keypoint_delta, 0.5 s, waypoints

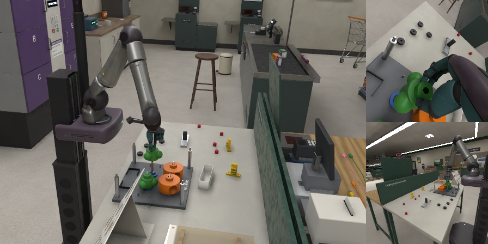R -120 788 1477, 0 100 0, 9 0 100, 26, tips 16 24 124, 24 65 125, 7 66 125, -10 43 56, -22 41 51. Base. Camera 964, 1 40 91, 100 -4 0

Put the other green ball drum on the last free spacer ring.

R499530501503500515500500486t502526491i498488496m499486494r500499500l501499501
